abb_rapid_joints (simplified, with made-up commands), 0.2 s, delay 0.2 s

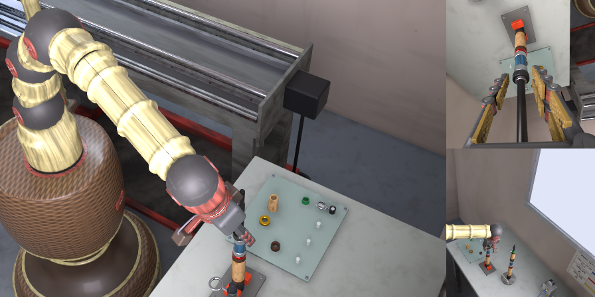R joints 38 21 16 64 23 80 -96, 622 -324 248, 23 31 -92, -81 59 0, 42. Torso joints 20. Camera 707 -914 1166, -13 65 -75, 98 20 0
MoveAbsJ [37.9,21.3,15.8,63.9,23.3,80.1,-96.1], v10, fine, tool0;
g_MoveTo 42.0;
Set_torso [20.2];

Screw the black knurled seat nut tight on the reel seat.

MoveAbsJ [37.5,25.4,14.2,59.4,22.0,86.5,-107.2], v100, fine, tool0;
g_MoveTo 24.0;
